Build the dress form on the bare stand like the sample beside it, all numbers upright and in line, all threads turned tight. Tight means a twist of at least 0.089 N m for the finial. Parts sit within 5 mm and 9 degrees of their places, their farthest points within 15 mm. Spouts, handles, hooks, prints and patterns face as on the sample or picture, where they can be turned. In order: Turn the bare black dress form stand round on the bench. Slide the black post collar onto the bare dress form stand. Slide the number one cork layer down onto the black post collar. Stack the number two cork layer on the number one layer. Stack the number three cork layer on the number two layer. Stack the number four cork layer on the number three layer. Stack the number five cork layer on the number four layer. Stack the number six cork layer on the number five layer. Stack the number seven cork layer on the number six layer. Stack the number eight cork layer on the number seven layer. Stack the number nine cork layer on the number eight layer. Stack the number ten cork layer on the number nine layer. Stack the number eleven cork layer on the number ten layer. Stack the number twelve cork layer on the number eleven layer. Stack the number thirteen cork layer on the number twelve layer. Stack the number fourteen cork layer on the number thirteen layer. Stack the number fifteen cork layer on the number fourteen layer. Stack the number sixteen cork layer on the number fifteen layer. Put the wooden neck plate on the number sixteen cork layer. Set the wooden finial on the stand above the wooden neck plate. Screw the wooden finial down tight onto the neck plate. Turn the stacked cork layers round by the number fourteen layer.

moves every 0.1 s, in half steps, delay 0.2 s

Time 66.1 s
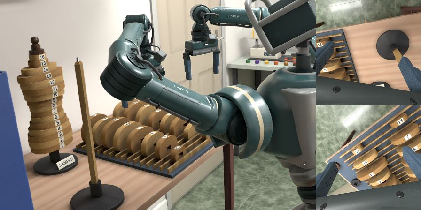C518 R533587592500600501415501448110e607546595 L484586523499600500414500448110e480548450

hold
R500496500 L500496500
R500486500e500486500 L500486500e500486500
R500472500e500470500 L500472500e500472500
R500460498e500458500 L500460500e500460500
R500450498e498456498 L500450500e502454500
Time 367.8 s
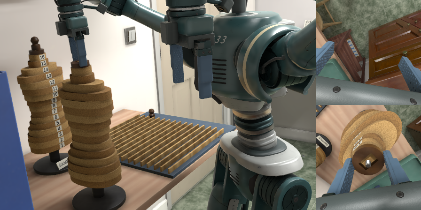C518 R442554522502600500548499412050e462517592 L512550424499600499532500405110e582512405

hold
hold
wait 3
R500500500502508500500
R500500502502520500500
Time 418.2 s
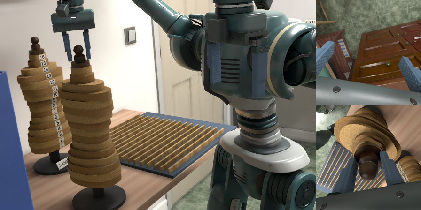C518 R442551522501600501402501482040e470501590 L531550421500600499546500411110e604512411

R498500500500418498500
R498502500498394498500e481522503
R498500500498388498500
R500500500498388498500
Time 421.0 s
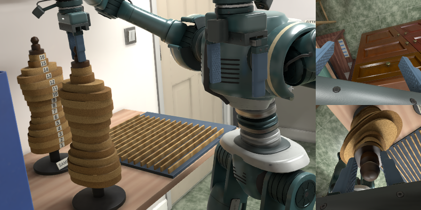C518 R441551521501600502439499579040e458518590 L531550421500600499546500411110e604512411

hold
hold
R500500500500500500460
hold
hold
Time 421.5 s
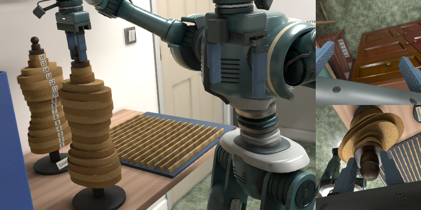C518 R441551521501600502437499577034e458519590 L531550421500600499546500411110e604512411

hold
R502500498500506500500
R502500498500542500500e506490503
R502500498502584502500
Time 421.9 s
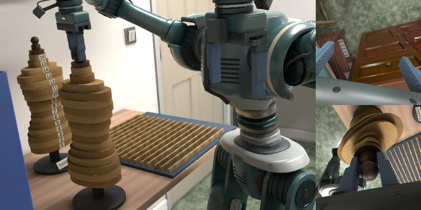C518 R441551522501600502440499580029e458519590 L531550421500600499546500411110e604512411

R502500498502608502500e512480502
R503500496504614503500
R503500496504614503500e514476498
R503500496504612503500
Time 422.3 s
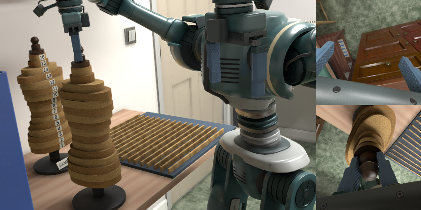C518 R441551522502600501510499599029e460515591 L531550421500600499546500411110e603512411

R498500498500474500500
hold
hold
R498500500
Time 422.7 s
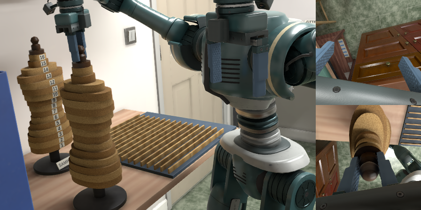C518 R442551522501600501512499599029e460515591 L531550421500600499546500411110e604512411

hold
R498500500500502500500
R498500500500510500500
R498500500500518500500
R498500500500522500500
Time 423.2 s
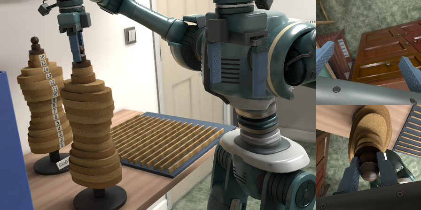C518 R442551522502600501512499599029e460515591 L531550421500600499546500411110e604512411

R498500500502524500500e506490499
R498500500502524500500
R498500500502524500500
R496500499502524500500
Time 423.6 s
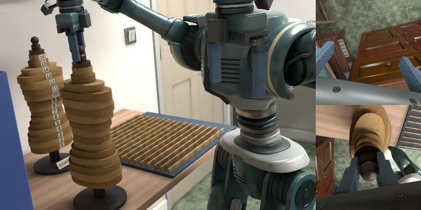C518 R442551522502600501526499597029e461514592 L531550421500600499546500411110e604512411

R496500499502520500500
R496500499502512500500
R496500499502506500500
hold
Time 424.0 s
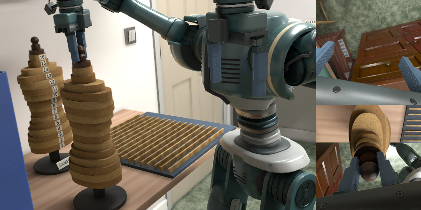C518 R442551522502600501538499593029e461514592 L531550421500600499546500411110e604512411

hold
R496500499502508500500
R496500499502516500500
R496500499502520500500
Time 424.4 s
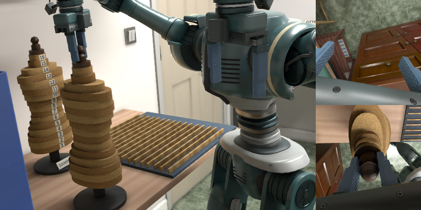C518 R442551522502600501541499591029e461514592 L531550421500600499546500411110e604512411

R496500497502520500500
hold
R498500498
R498500498502504500500
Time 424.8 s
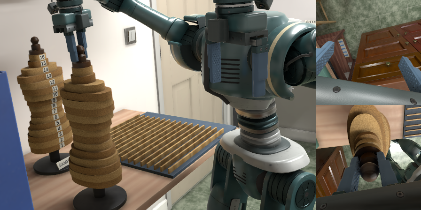C518 R442551522502600501549498587030e461514592 L531550421500600499546500411110e603512412

hold
R500500498500500500500
hold
hold
hold
R500500500
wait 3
R500500498500500500517
hold
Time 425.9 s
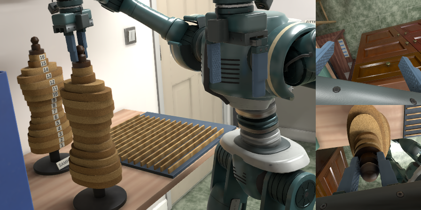C518 R442551522502600501549498587030e461514592 L531550421500600499546500411110e604512411

R500500500
hold
hold
hold
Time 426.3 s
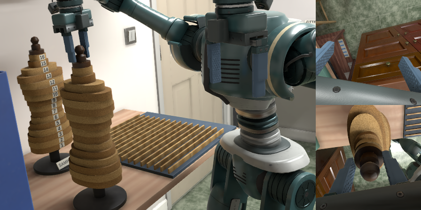C518 R442551522502600501549498587047e461514592 L531550421500600499546500411110e604512411

R500500498499502496540
R498498498495504491500
R498498498489504482500
R500498500484502473500
R500498500479502468500
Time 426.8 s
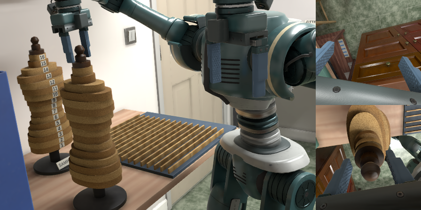C518 R441550522511599496551498586072e460515592 L531550420500600499546500411110e604512411

R500496500479502466500
R500494500479504466500
R500494500479502466500
R500496500479502468500e492524511
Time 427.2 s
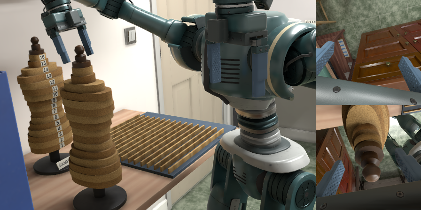C518 R441549522534592481552498586087e458521595 L531550421500600499546500411110e604512411

R500498500479502468500
R502508500482502473500
R502522498486502475500
R505536497489502482500
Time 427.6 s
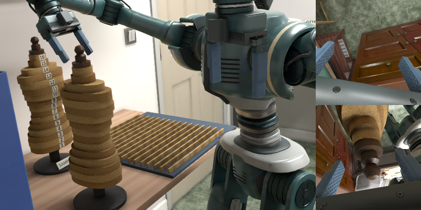C518 R442549522551581470552499585087e456527597 L531550421500600499546500411110e604512411

R505544495490502484500
R507548495492500487500
R507548495492500487500e498526512
R507546497492502489500e498522512
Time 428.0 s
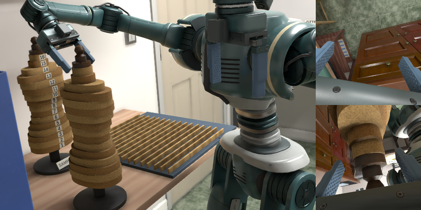C518 R442558521560571464553498585087e454534599 L531550421500600499546500411110e604512411

R505542497492502489500e498522510
R505532497495500491500
R502522498497500495500
hold
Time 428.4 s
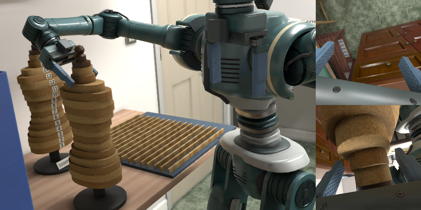C518 R444567520566564460553498585087e454538601 L531550421500600499546500411110e604512411

hold
R500500500
hold
R500500500500500500460
R500500500500500500460
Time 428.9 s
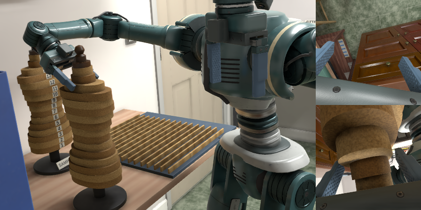C518 R444568520566563460553499585087e454539601 L531550421500600499546500411110e604512411

R500500500500500500460
R500500500500500500460
R500500500500500500490
R500500500500500500490
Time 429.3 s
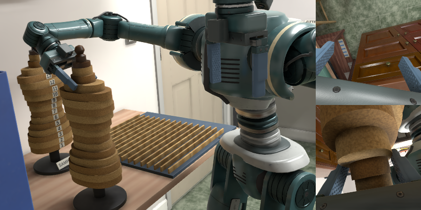C518 R444568520566563459553499585069e454539601 L531550421500600499546500411110e604512411

R500500500500500500490
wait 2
R500500500500504498500
R500500500500510498500
R498500500500520500500
R498500500500528500500
R498500500500534500500
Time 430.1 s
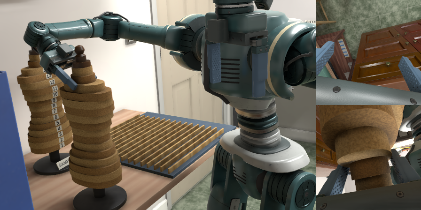C518 R444568520563563455559499581069e455540604 L531550420500600499546500411110e604512411

R498500498502538500500
R496502497502542500500
R494502499502544500500
R492502501502544498500e531500545
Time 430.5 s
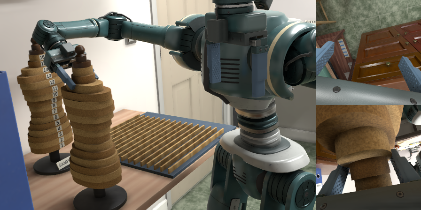C518 R444568520551563442576499565069e459541613 L531550421500600499546500411110e604512411

R494502501500544498500e533500546
R494502501500544500500
R496502501502542500500
R494502499502542498500
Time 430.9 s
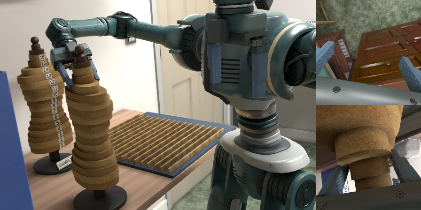C518 R443568519536563431589499545069e465542621 L531550421500600500546500411110e604512411

R494502499502542498500
R494502501502544500500
R495502503502542498500
R495502503502542498500
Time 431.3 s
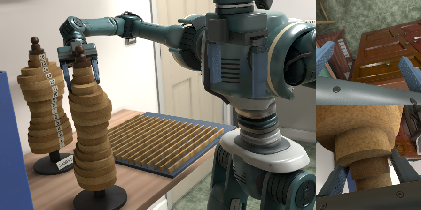C518 R442567519514563423599499517069e470543627 L531550420500600499546500411110e604512411

R494502501502542498500
R496502501502542498500
R495502503502542498500
R495502503502544498500
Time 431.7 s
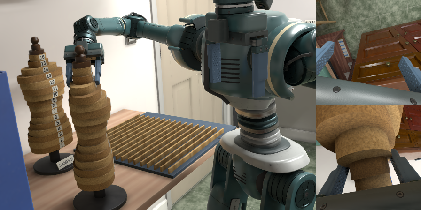C518 R442567519496563422600499494069e474544631 L531550421500600499546500411110e604512411

R493502503502544500500e506492503
R495502503502544498500
R495502503502542498500
R495502503502542500500
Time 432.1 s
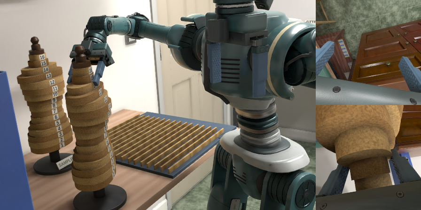C518 R441568520475563426595499468069e475544632 L531550421500600499546500411110e604512411

R495500503502538500500
R495500503500530498500
R493500503500522500500
hold
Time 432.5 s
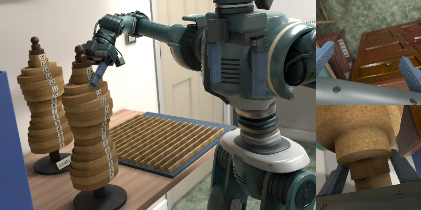C518 R441568520459563434584499446069e474541631 L531550421500600499546500411110e604512412

hold
hold
R498500502502506498526
hold
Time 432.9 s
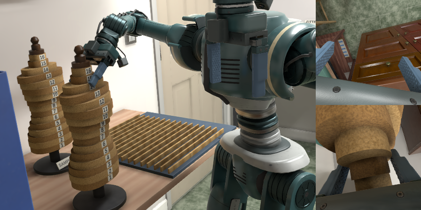C518 R441568520455563436581498442069e473541630 L531550421500600499546500411110e604512412

hold
R500500500500502502500
Re502492498
hold
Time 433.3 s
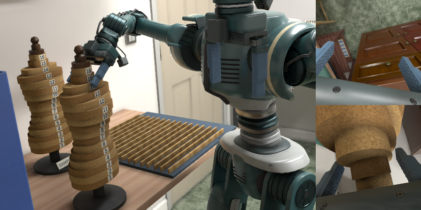C518 R440568520454563438580498440095e473540629 L531550421500600499546500411110e604512411

hold
hold
R502496502
R507490507
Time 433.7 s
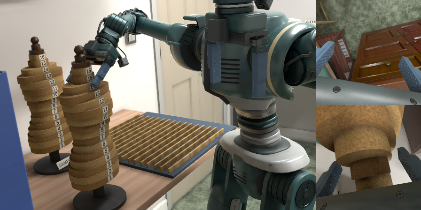C518 R440568520454563438580499440095e473539630 L531550421500600499546500411110e604512411

R512478516
R518466525
R523456532
R525452536500500498500
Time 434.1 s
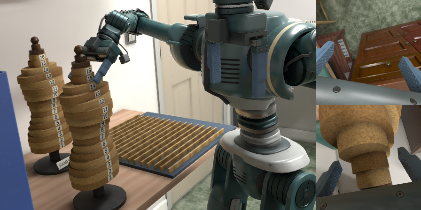C518 R443562524454563438580499440095e476541632 L531550421500600499546500411110e604512411

R521452546
R515456559
R508458576
R504460588
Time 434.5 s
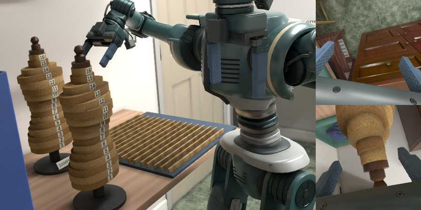C518 R447553535454563438580499440095e482546638 L531550420500600500546500411110e604512411

R501462593
R500464591
R500470577
R499480555
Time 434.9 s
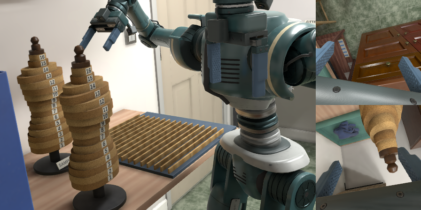C518 R447546552454563438580499440095e491557643 L531550421500600500546500411110e604512411

R499490530
R498496512500500500500e498508498
hold
hold
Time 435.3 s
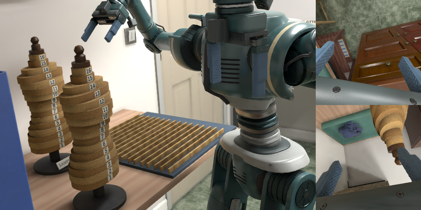C518 R447543560454563437580499440095e493561644 L531550421500600499546500411110e604512411

hold
hold
hold
R500500500
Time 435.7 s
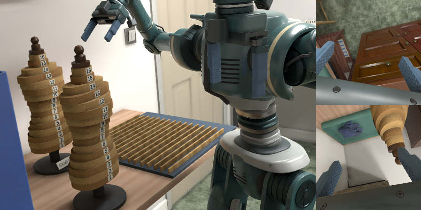C518 R447543560454563438580499440095e493561644 L531550421500600499546500411110e604512412

hold
hold
hold
hold
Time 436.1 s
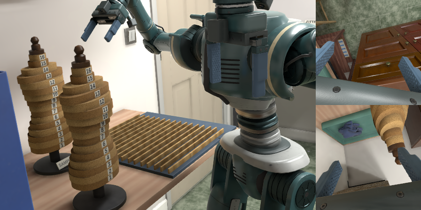C518 R447543560454563438580499440095e493561644 L531550421500600499546500411110e604512412

done
